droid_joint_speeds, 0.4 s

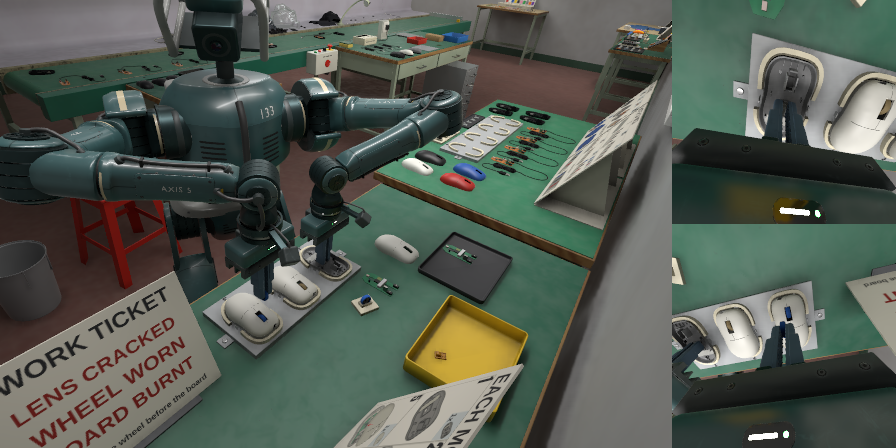R joints 107 25 -100 98 105 -86 47, 443 -66 104, -1 -1 -100, 41 -91 1, 6. L joints 107 37 -111 129 -85 73 -67, 328 113 30, 0 0 -100, 41 -91 0, 6. Torso joints 256. Base. Camera 931 -212 601, -71 41 -57, 46 89 7

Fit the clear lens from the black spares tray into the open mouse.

[0.00, 0.00, 0.00, 0.00, 0.00, 0.00, 0.00, 0.95, 0.01, 0.00, 0.01, 0.01, 0.01, 0.01, 0.01, 0.89, 0.000, 0.000, 0.000, 0.000]
